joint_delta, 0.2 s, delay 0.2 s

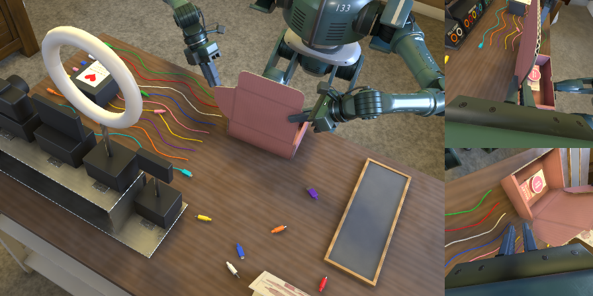R joints 84 63 -70 106 -71 73 -120, 471 -198 135, 18 56 -81, 23 78 59, 16. L joints 87 39 -71 83 -57 72 -50, 525 71 181, -1 -77 -64, -100 2 -1, 6. Torso joints 241. Base. Camera 1312 189 1007, -57 -23 -79, -44 89 6

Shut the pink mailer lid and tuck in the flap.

R504399517299529521421500 L500500499501499499501494 B500500500
